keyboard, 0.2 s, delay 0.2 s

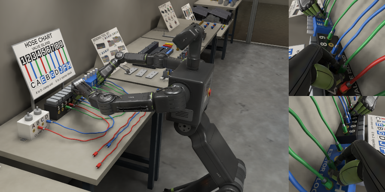R -260 900 2081, -56 81 19, -37 -4 -93, 1, tips 21 36 124, 16 58 125, 7 45 62, -10 43 55, -22 42 51. L -371 901 1792, -51 83 21, -32 4 -95, 1, tips 18 -37 123, 18 -59 125, 7 -45 63, -10 -43 56, -22 -42 51. Base. Camera 1804, 2 43 90, 100 -5 0

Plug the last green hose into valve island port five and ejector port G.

R> d2 s1 z7 thumb -1 -5 0 index -1 5 0 middle 0 0 1 L> d3 f1 z7 thumb 0 3 0 index -1 -4 0 B 1 0 0.1
